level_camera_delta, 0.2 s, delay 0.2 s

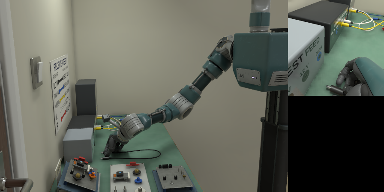R -171 499 1140, -50 86 -6, -13 -1 99, 11, tips 18 29 106, 18 65 107, 6 44 74, -10 41 66, -21 40 59. Base. Camera 495, 0 21 98, 100 1 0

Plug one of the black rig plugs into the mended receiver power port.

R500502501500500500494t500504501i500495501m500500500r500500499l500500500 B500500500
